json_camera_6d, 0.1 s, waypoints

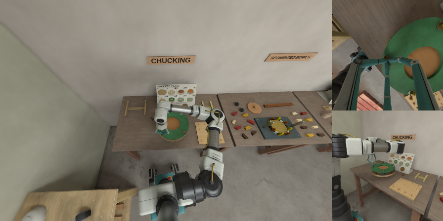R -31 185 936, 1 52 85, 88 -41 24, 3, tips 0 -8 196, 8 5 197, -7 2 197. Base. Head -10 58. Camera 1006, 0 -53 -85
{"arm": {"position": [-0.031, 0.185, 0.936], "rotation": [-0.474, -0.748, 0.464, 0.880, -0.407, 0.244], "gripper": 0.003, "thumb": [0.000, -0.008, 0.196], "index": [0.008, 0.005, 0.197], "middle": [-0.007, 0.002, 0.197]}, "base": [0.000, 0.000, 0.000], "head": [-0.174, 1.012]}

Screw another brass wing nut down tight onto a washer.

{"arm": {"position": [-0.032, 0.186, 0.937], "rotation": [0.151, -0.841, 0.519, 0.989, 0.129, -0.078], "gripper": 0.030, "thumb": [0.000, 0.011, 0.188], "index": [-0.022, -0.013, 0.181], "middle": [0.023, -0.013, 0.181]}, "base": [0.000, 0.001, 0.000], "head": [-0.162, 1.014]}
